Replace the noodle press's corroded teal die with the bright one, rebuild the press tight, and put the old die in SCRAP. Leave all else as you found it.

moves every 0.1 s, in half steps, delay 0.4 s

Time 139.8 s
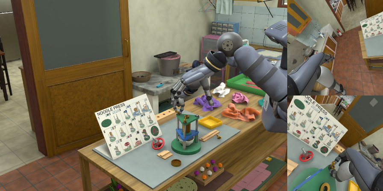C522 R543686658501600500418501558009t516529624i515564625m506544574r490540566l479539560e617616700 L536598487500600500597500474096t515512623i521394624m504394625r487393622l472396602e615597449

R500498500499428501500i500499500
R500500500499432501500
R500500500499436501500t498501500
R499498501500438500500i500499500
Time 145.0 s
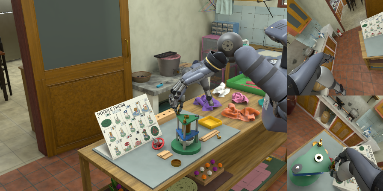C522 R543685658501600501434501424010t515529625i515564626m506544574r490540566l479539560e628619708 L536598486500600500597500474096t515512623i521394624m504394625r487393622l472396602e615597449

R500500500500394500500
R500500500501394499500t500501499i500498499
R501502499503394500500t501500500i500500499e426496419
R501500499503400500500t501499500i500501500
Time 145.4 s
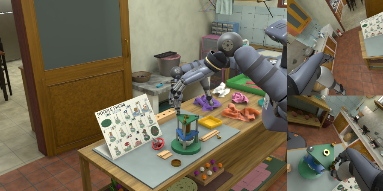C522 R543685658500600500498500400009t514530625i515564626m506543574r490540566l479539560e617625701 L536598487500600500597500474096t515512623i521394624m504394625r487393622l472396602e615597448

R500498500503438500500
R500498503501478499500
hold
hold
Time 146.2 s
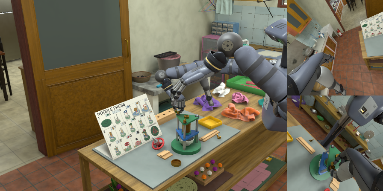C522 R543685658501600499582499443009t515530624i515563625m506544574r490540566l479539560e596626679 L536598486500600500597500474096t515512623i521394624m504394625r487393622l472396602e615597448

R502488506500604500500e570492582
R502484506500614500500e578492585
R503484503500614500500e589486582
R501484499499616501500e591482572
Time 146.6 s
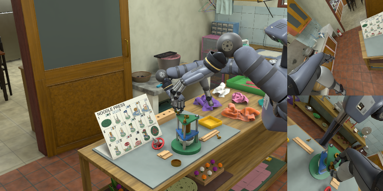C522 R543685657500600500572500431009t515530624i515563625m506544574r490540566l479539560e597626680 L536598486500600500597500474096t515512623i521394624m504394625r487393622l472396602e615597448

R500486497499608501500e586476558
R501488499499596501500e567468539
R500490500499588501500e552458526
R500492500499576501500e537456515
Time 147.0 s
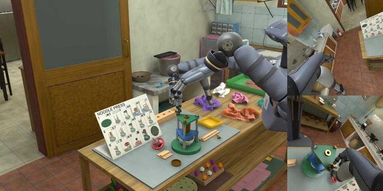C522 R543682658501600501496501400009t515530624i515563625m506544574r490540566l479539560e613623698 L536598487500600500597500474096t515512623i521394624m504394625r487393622l472396602e615597448

R501496499499566501500
R501500499500562500500
R501500499500562500500e504480499
R499500499500566500500
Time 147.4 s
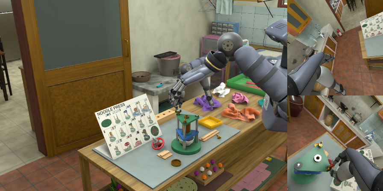C522 R543679658501600500427501432009t515530624i515563625m506544574r490540566l479539560e629614708 L536598487500600500597500474096t515512623i521394624m504394625r487393622l472396602e615597448

R499500501500570500500
R499500501500572500500
R497500500500582500500
R499500499500594500500
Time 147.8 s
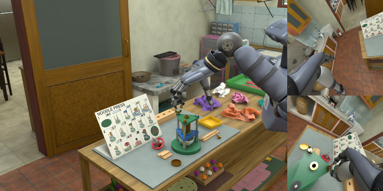C522 R543679658501600500405501467009t515530624i515563625m506544574r490540566l479539560e631609708 L536598486500600500597500474096t515512623i521394624m504394625r487393622l472396602e615597448

R499498499501604501500
R499500501501612499500e419494441
R500506500501614499500
R499510499501614499500
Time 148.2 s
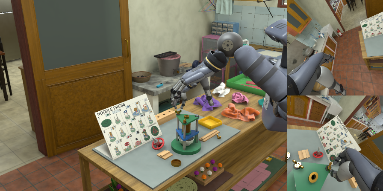C522 R543679658501600499403501526009t515530624i515563625m506544574r490540566l479539560e626608705 L536598487500600500597500474096t515512623i521394624m504394625r487393622l472396602e615597448

R501520499501584499500e442518447
R501530499500538497500
R501528501
R504522502
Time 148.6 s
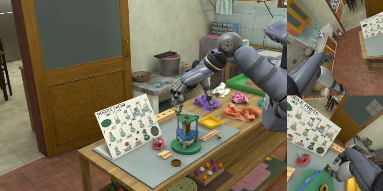C522 R543680658499600500455500589009t515530624i515563625m506544574r490540566l479539560e610609694 L536598486500600500597500474096t515512623i521394624m504394625r487393622l472396602e615597449

R501512501
hold
hold
hold
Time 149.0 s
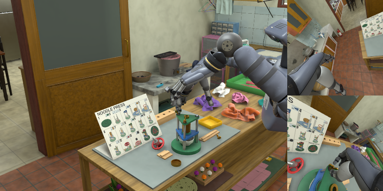C522 R543685658501600500481500598009t515530624i515563625m506544574r490540566l479539560e602613687 L536598486500600500597500474096t515512623i521394624m504394625r487393622l472396602e615597448

Ri500499500
Rt500505500i500495500
hold
Ri500495500
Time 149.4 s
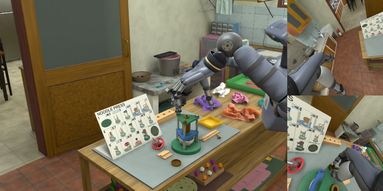C522 R543686658501600500481500598009t515530624i515563625m506544574r490540566l479539560e602614687 L536598486500600500597500474096t515512623i521394624m504394625r487393622l472396602e615597448

Rt500502499i500497499
Rt501506498i501493498m500500499r500500499l500500499
Rt502510497i502489496m500500497r500500497l500500497
Rt502512497i502489496l501500497
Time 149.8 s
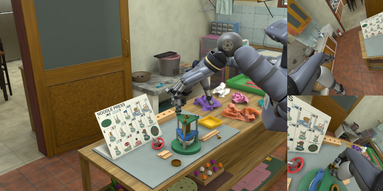C522 R543686658501600500481500598005t515532625i515560626m506543574r490540566l479539560e602614687 L536598486500600500597500474096t515512623i521394624m504394625r487393622l472396602e615597448

Ri502489496m500500497r500500497
Rt501512497m500500497r500500497l501501498
Rt501508498i501493498m500500497l501500498
Rt501505499i501496499m500500497r500500497l500500498
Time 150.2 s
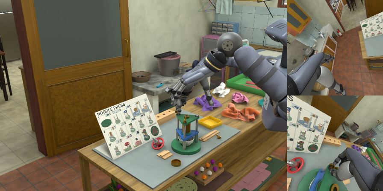C522 R543686658501600500481500598004t515532624i516558625m506544572r490540564l479539558e602614687 L536598486500600500597500474096t515512623i521394624m504394625r487393622l472396602e615597448

R499500499500472500500i500496499m500500497r500501498l500501498
R499500499499428501500e540484539
R500500500499402501500
R503500500500396500500
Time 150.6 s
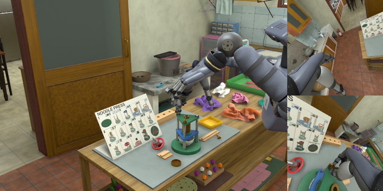C522 R543686658501600500481500598004t515533624i516558625m506544569r490540561l479540555e602614687 L536598486500600500597500474096t515512623i521394624m504394625r487393622l472396602e615597448

R503500500500394500500t501507498i501494498e575494557
R500500500499394501500t501508498i501492498m500500499r499501499
R499500499499404501500i501491497m500501498r499501498l500501499e559496536
R501500499500418500500t501509497i502490496m500500497l500501498e539484519
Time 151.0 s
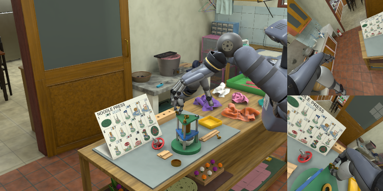C522 R543686658501600500432500573004t515532624i516559626m506544567r490541559l479541553e610611694 L536598486500600500597500474096t515512623i521394624m504394625r487393622l472396602e615597449

R501500499499426499500t501510497i502489496m500500498r500501498
R501500499497434500500t501511497i502489496m500500498l500500499
R500498500499440501500r500501499
R500498500501444501500r500501499
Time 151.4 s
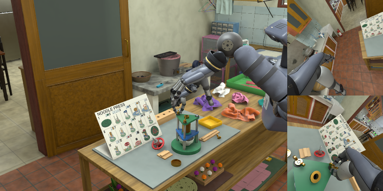C522 R543686658501600501400501506004t515533624i516559626m506545565r490542558l479541553e624610705 L536598487500600500597500474096t515512623i521394624m504394625r487393622l472396602e615597448

R500500500500446500500e504536507
R501500501500442500500
R501500501500434500500
R500500500499430501500
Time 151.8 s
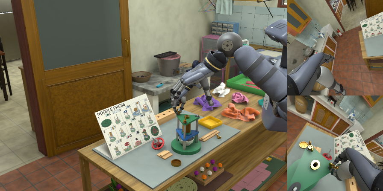C522 R543686658501600500409501459003t515534624i516559625m506545563r490543557l478542551e628608706 L536598487500600500597500474096t515512623i521394624m504394625r487393622l472396602e615597448

R501500499500420500500
R501500499500406500500e440526465
R500500500500396500500
R499500499500392500500
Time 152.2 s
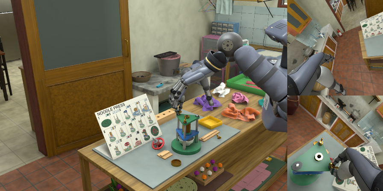C522 R543686658500600501437501422003t515534624i516559625m506545563r490543556l478542551e627617707 L536598487500600500597500474096t515512623i521394624m504394625r487393622l472396602e615597448

R500500500500394500500e417508427
R501500501500394500500
R501498501503392500500
R501500501503394500500e441496421
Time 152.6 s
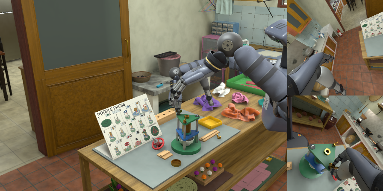C522 R543686658500600500505500400003t515534624i516559625m506545563r490543556l478542551e615624700 L536598486500600500597500474096t515512623i521394624m504394625r487393622l472396602e615597448

R501496501501422499500
R500494503501466499500
R501498504503492500500t501508497i501490497
Rt502505498i501494498
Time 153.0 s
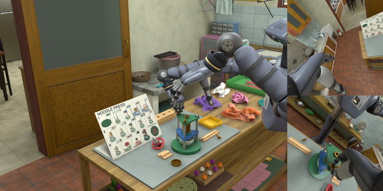C522 R543686657500600499576500435003t515534624i516559625m506545563r490543556l478542551e599626683 L536598486500600500597500474096t515512623i521394624m504394625r487393622l472396602e615597448

Rt501504499i500495499m500500502r500499501l501500501
Ri501495499r500499502l501499502
Rm500499503r500499502
R500494500t501504499
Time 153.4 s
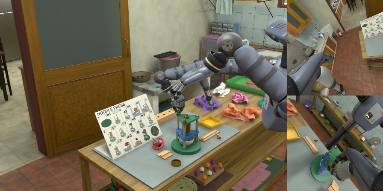C522 R543686658500600500590500456003t515534624i516559625m506545563r490543556l478542551e594625676 L536598486500600500597500474096t515512623i521394624m504394625r487393622l472396602e615597448

R500484500
R501480501
R500484500
R500490500
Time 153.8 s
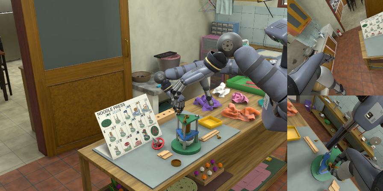C522 R543686658500600500590500456004t515533624i516560626m506544565r490542558l479541553e594625676 L536598486500600500597500474096t515512623i521394624m504394625r487393622l472396602e615597448

hold
hold
hold
R502496487500512500500
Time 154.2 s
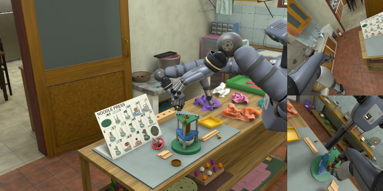C522 R543682658500600500590500456004t516533624i516559626m506544566r490542558l479541553e594623677 L536598487500600500597500474096t515512623i521394624m504394625r487393622l472396602e615597448

R503492473500526500500
R504490465500546500500e517492528
R507492459499564499500e529492541
R508492455499580499500t500505499i501494498r500500501l500500501e543496558
R509492452499590501500t500506498i501493497e558494566
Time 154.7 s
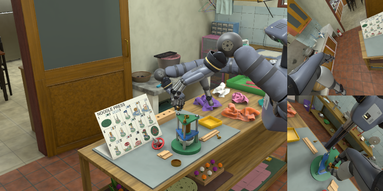C522 R543681657500600500588500452004t516533624i516559626m506544566r490542558l479541553e594623677 L536598486500600500597500474096t515512623i521394624m504394625r487393622l472396602e615597448

R509492452499594501500t500508498i501492497m500501499r500500499l500500499e560490565
R510492454497594500500t501509497i501492497m500501498r500501498l500501498e564488561
R510494454496594501500t501510497i501491497e562476552
R508498455497592503500t501511497i501490497m500500498r500501498
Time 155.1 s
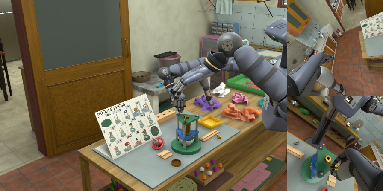C522 R544680648501600500558500418004t516533624i516559626m506544566r490542559l479541553e600622685 L536598486500600500597500474096t515512623i521394624m504394625r487393622l472396602e615597448

R509500462499580501500l500500499
R508500469499566501500e518444505
R505500472499560501500i502489496e506430492
R504500475499554501500e497430481
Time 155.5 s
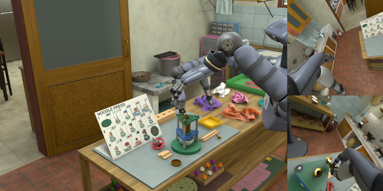C522 R546679637501600499490499400003t515533624i516558625m506545565r490543558l478541552e613618698 L536598487500600500597500474096t515512623i521394624m504394625r487393622l472396602e615597448

R507502478499546501500e494442478
R507504481500544500500e491472484
R507504481500544500500t501509497i501492497e490510495
R504504478500550500500t501510497i501491497e486542502
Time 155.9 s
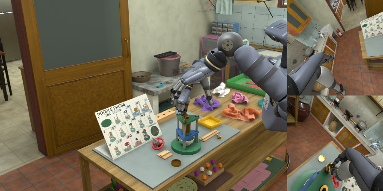C522 R547679630499600499440499420003t515534624i516558625m506545563r490543556l478541551e618606700 L536598487500600500597500474096t515512623i521394624m504394625r487393622l472396602e615597448

R504508475500562500500t501511497i502490497e475570498
R503510470500572503500e460576485
R505514466500582503500
R507520462500590503500
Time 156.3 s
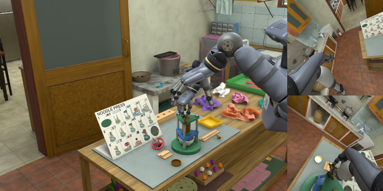C522 R549679625498600499417498444003t515534624i516558625m506545563r490543556l478541551e616600697 L536598486500600500597500474096t515512623i521394624m504394625r487393622l472396602e615597448

R507530459501594501500e414536403
R507544462501594501500e419544393
R509568471501584501500e438558400
R508594482501568499500e461576420
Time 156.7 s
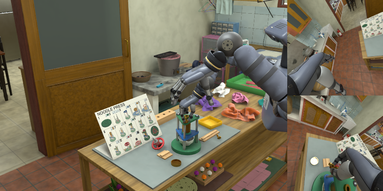C522 R550682619498600500400498494003t515534624i517559625m506545563r490543556l478541551e607614693 L536598487500600500597500474096t515512623i521394624m504394625r487393622l472396602e615597448

R506610498501542499500t501508498i501491497m500501499e482576447
R504614510t501507498e499566474
R502608514t501508498e508558491
R503600513t501510497i501490497e510554494
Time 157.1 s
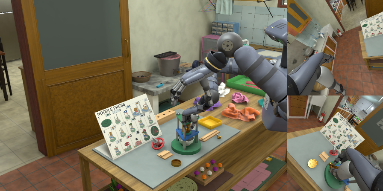C522 R551692611496600502419496559003t515534624i517559625m506545563r490543556l478541551e591624672 L536598486500600500597500474096t515512623i521394624m504394625r487393622l472396602e615597448

R504586510i501489496e510546494
R501570507t501511496i501488496e509538492
R500552506e506528492
R501538504t501510497i502491497e505520493
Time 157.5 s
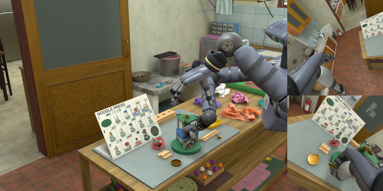C522 R552716612498600503431496573004t515534624i516559625m506546562r490543556l478541551e590640664 L536598486500600500597500474096t515512623i521394624m504394625r487393622l472396602e615597448

R500526503t501508498
R501516501t501505499i501495499m500499501
R500506500m500499502r500499501l501500501
Rm500499503r500499502l501500502
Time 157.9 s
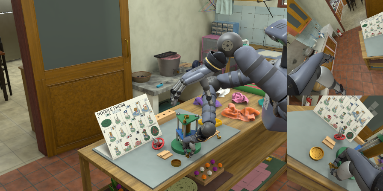C522 R553733614498600503431496572003t515534624i516558625m506545562r490543556l478541551e592649662 L536598486500600500597500474096t515512623i521394624m504394625r487393622l472396602e615597448

Rt501506498i501492497
R501504501t501507498i501491497m500500501r499500500
Ri501492498m500500499l500500499
Rt500503500i500498500m500500499r500500499l500500499
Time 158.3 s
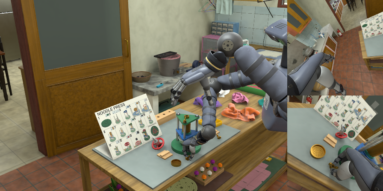C522 R553736614497600503431496572003t515534624i516559626m506545563r490543556l478541551e592651662 L536598486500600500597500474096t515512623i521394624m504394625r487393622l472396602e615597448

Rt500499500i500501500r501500500
Rt500498500i500502500m500500501
Rt500496500i500503500l500500501
Rt500495500i500504500
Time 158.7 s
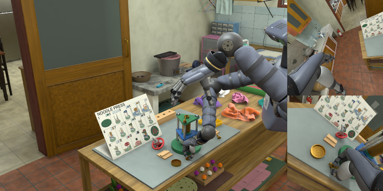C522 R553736614497600503431496572003t515534624i516559626m506544565r490542558l478541553e592651662 L536598486500600500597500474096t515512623i521394624m504394625r487393622l472396602e615597448

Rt500492501i499508500m500499503r500498503l501498502
Rt500491501m500498504r500497503l501498503
Rt500490501i499507499m500498504r499499506l500499502
Rt500489501i499503499m500499504l500500502
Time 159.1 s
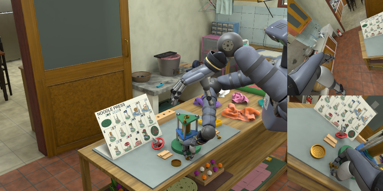C522 R552736614497600503431496572005t515533624i516561626m506544565r491542558l478541552e592651662 L536598486500600500597500474096t515512623i521394624m504394625r487393622l472396602e615597448

R501500499t500490502i500499500m500500502l500500502
R503488497t500490502m500500502r500500502
R503468497i500497501m500500502r500500502l500500502
R499440496t500502500i500498500
